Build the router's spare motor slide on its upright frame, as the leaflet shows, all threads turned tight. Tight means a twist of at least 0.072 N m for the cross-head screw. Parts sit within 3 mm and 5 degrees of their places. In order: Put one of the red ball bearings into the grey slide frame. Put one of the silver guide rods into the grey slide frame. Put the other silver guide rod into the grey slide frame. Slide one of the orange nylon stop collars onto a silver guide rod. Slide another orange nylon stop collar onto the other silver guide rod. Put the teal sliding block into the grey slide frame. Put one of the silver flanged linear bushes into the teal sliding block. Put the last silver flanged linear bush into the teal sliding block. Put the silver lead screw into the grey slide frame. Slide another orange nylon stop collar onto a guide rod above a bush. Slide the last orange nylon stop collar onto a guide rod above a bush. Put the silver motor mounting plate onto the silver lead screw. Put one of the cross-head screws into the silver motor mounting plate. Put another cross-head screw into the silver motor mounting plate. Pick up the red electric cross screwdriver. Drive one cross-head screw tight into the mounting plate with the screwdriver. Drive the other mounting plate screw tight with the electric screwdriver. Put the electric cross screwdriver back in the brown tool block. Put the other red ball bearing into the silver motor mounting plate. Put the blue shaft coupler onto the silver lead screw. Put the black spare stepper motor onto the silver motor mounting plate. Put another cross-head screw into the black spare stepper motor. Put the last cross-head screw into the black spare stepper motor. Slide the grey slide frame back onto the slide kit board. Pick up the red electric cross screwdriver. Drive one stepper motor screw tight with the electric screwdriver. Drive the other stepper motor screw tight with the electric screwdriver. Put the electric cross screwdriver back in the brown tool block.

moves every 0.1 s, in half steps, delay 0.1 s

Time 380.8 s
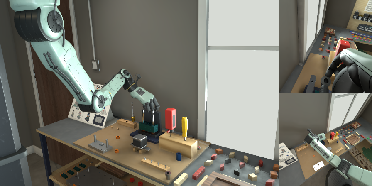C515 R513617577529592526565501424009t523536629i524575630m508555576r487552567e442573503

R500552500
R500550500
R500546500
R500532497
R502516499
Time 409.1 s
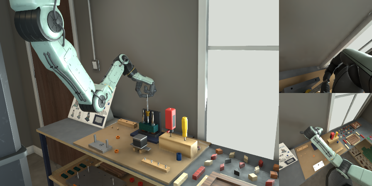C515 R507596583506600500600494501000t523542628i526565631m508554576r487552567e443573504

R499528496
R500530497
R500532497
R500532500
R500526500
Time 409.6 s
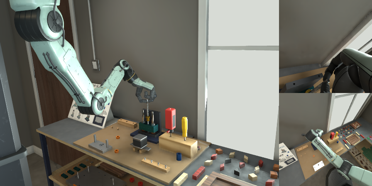C515 R507605582506600500600494501000t523542628i526565631m508554576r487552567e442575501

R500514500
R500504500
Rt503508497
hold
hold
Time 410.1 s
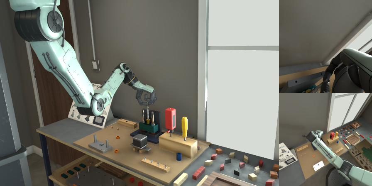C515 R507608582506600500600494501000t523542628i526565631m508554576r487552567e442576500

hold
R500500500
R500502500
R500504500
hold
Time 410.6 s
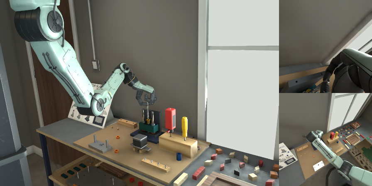C515 R507608582506600500600494501000t523542628i526565631m508554576r487552567e442576500

R500502500
R500504500
hold
R499500498
hold
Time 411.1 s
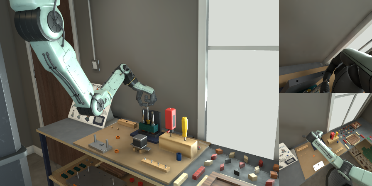C515 R507609582506600500600494501000t523542628i526565631m508554576r487552567e442576500

hold
hold
R500506500
R500512500
R500514500
R500512500
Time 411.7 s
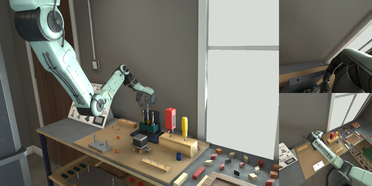C515 R507611582506600500600494501000t523542628i526565631m508554576r487552567e442576499

R499510498
R499508498
hold
R500500500
hold
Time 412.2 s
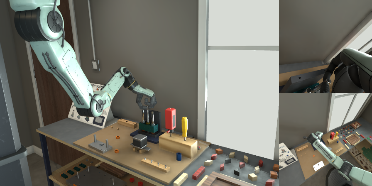C515 R507614582506600500600494501000t523542628i526565631m508554576r487552567e442576499

hold
R500500500t502504499i500496498
Rt500500499i500499500
Rt500499500i500501500
hold
Rt500499500i500501500
Ri500501500
Rt500495500i500505499m500500501r500500501
Rt500492500i499510499m500499506r500498505
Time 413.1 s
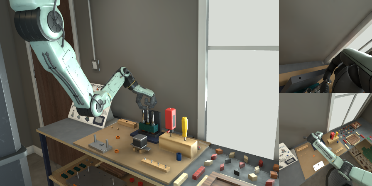C515 R507614582506600500600494501002t523540628i526567631m508554576r487552567e442576499

Rt499495500i498508499m500500507r500497508
Rt499499500i498504500m500500507r500497508
Rt499503500m500500507r500499506
Rm500499506r500500504
hold
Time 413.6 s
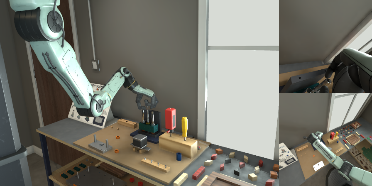C515 R507614582506600500600494501011t522535628i524577630m508553586r487548577e442576499

hold
R500494500t500496500i499504500
R500486500t500494500i499505500
R498474497
R490466493503502500500
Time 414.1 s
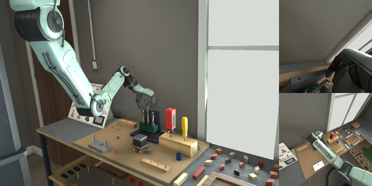C515 R507612582506600500600494501014t522533628i523580630m508552589r487549579e442576499

R460476480508504501500i500501500
R427494470514506502500
R408512482517506502500
R404530500514506502500
R409550509514508502500
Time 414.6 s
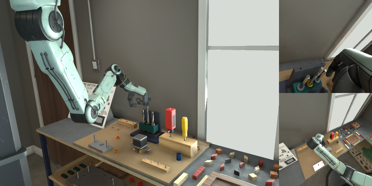C515 R493608578506599510600495497017t522530628i523582630m508552589r487549579e435582491

R420564511515508504500
R430574508515506504500
R436580506515506504500
R440584503516506501500
R442586504516506501500
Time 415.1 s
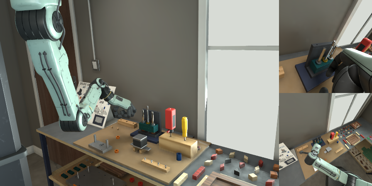C515 R469628581505597525599498488017t522530628i523582630m508552589r487549579e425587480

R452586504516506501500
R464582502514506502500
R480562500511504502500
R494538499
R499518498503500500500
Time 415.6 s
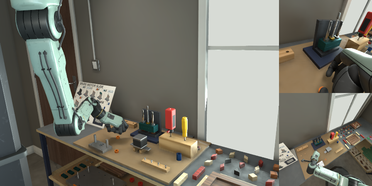C515 R459649582507593536599499483018t522530628i523582630m508552589r487549579e422588477

hold
hold
hold
R502514499
R500526500
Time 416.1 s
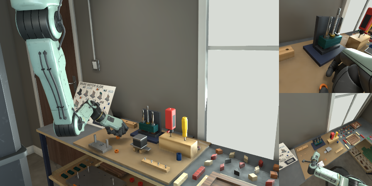C515 R459652582507593537599500483018t522530628i523582630m508552589r487549579e422588477

R500526500
R500522500
R500518500
R500516500
hold
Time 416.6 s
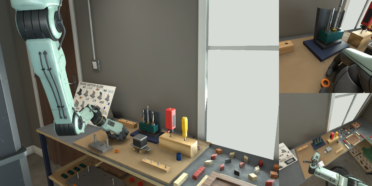C515 R459658582507593537599500483017t522530628i523582630m508552589r487549579e422588478

hold
Rt500500501
hold
Rt500501501i500499500
Rt500504500i500495500
Rt500505500
Ri501495500
Ri500495500
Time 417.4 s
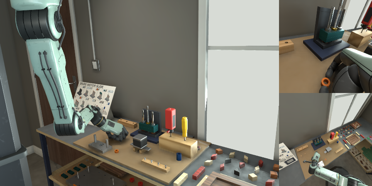C515 R459658582506593537599500483011t523534628i523577630m508552589r487549579e422588478

Ri500495500
Rt499502500i500495500
Rt499503500i500495500
Rt499500500i500499499
Rt500502499i501498498m500500497r500500497
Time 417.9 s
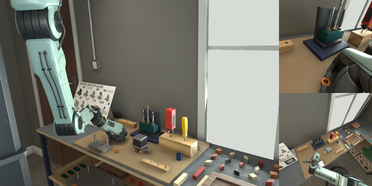C515 R459658582507593537599500483007t523536629i524572631m508552589r487549579e422588478

Rt500503499i501497498m500500496
R500502500t500504499i501496499m500500496r500500496
Rm500500496r500500497
Rt500504499i501495498m500500496r500500497
Ri500495498m500500496r500500497
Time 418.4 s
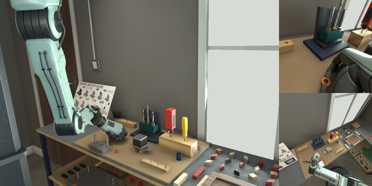C515 R459658582507593537599500483006t523537628i525572631m508553583r487549574e422588478

Rm500500496r500501497
R500498500m500500496r500501497
R503490500
R516472498t500503499i501496498m500501498r500501497
R531454494500502500500t500501500i501497499m500501500r500501499
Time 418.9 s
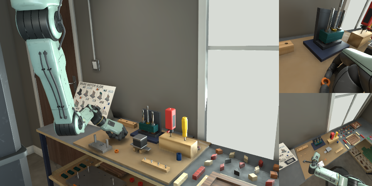C515 R461655582507593537599499483006t523537628i524572631m508553577r487550569e423588477

R550442490m500500502r500500501
R565434486500504500500m500500503r500499503
R569430485t500502499m500500503
R570430487500504500500
R569430485t500503498
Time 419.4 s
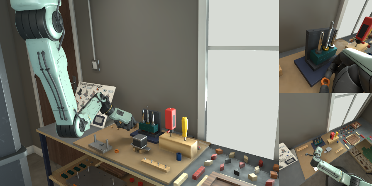C515 R478637578507593537598500480007t523536629i524572631m508553581r487550572e426589475

R568430486500504500500i500496498m500500499r500501499
R570430487t500503499
R570430487499504498500t500502500i500497499
R570430487500504497500t500501500
R570430490500504497500m500500501r500499501
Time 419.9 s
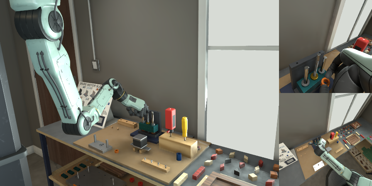C515 R495619575508593537597500478007t523537629i524572631m508553580r487551571e431588477

R573438497500504500500m500500502
R573452507500504500500r500499502
R553484517
R529514521499502498500
R512520513t500503499i501497498
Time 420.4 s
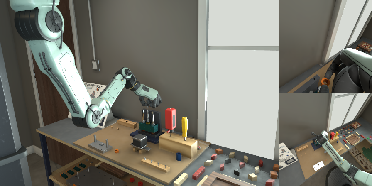C515 R512608576509593536597500475007t523536629i524572631m508553582r487549573e440583485

R501510504i501496498m500500499r500501499
Rm500500498r500501498
R500502500t500502499i500498499m500500499r500500499
Rm500500501
Rr500500501
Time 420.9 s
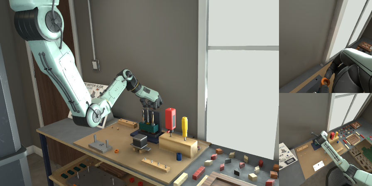C515 R513610578510593536597500475007t523536629i524572631m508553580r487550571e440583487

R499502498
R499510498501500502500
R499518498
R499520498503500500500
R499518498504500502500
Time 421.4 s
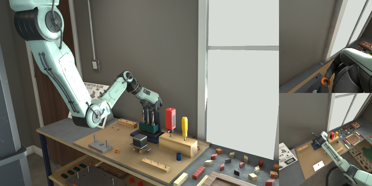C515 R513614577509592537597501475007t523536629i524572631m508553581r487550572e440583485

R499514498
R500510500
R498506501
R498504501
R500506500
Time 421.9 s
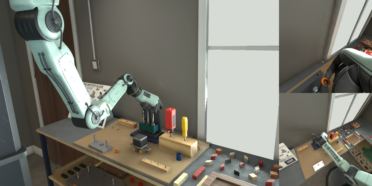C515 R513616577508592538597502475007t523536629i524572631m508553581r487550572e440584484

R500506500
hold
hold
hold
R500520500
R500542500
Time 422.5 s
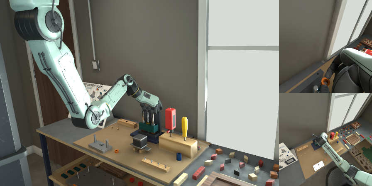C515 R513619578508592538597502475007t523536629i524572631m508553581r487550572e440584484

R502550499
R500548497
R499546498
R500542500
R500530500
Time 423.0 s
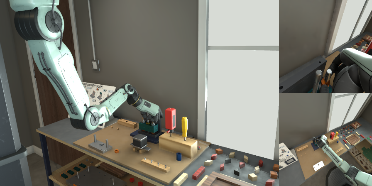C515 R513631577508592538597502475007t523536629i524572631m508553581r487550572e439585483

R500516500
R500506500
hold
hold
Rt500501500i500499500
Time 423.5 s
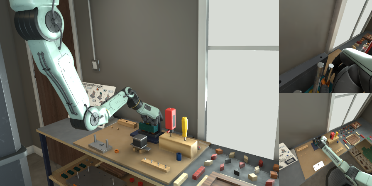C515 R513634577508592538597502475007t523536629i524572631m508553581r487550572e439585483

Rt500501500i500499500
Rt500499500i500501500
hold
Rt500498500i500501500
Ri500501500
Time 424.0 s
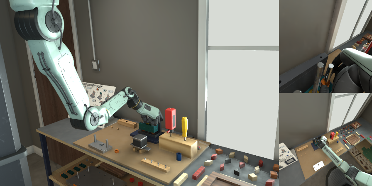C515 R513634577508592538597502475009t523535629i524574631m508553581r487550572e439585483

Rt500496500i499504500
Rt500498500i499505500m500500502r500499502
Rt499500500m500499505r500499505
Rt500502500i500501499m500499506r500499505
Rt500502500i500500499m500500505r500499504
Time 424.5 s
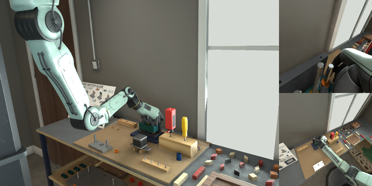C515 R513634577508592538597502475013t522533629i523579631m508552586r487549577e439585483

Rr500500503
Rm500500502r500500502
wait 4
R500498500e501506502
Re501514502
Re501520502
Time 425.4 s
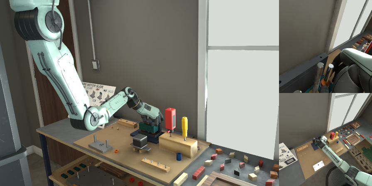C515 R513634577508592538597502475012t523534629i523579630m508552590r487549580e439586483

Re501522502
Re502526503
Re501528504
Re502532506
Re502534506
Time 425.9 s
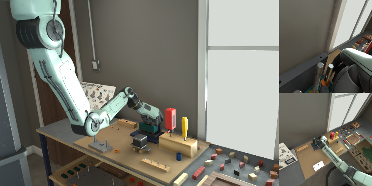C515 R513634577508592538597502475012t523534629i523579630m508552590r487549580e439592483

Re503536508
Re503536508
Re504536509
Re504536509
Re504536509
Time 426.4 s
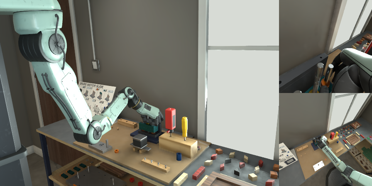C515 R513634577508592538597502475012t523534629i523579630m508552590r487549580e440604485

Re506534511
Re506534511
Re507534512
Re507534512
Re505532514
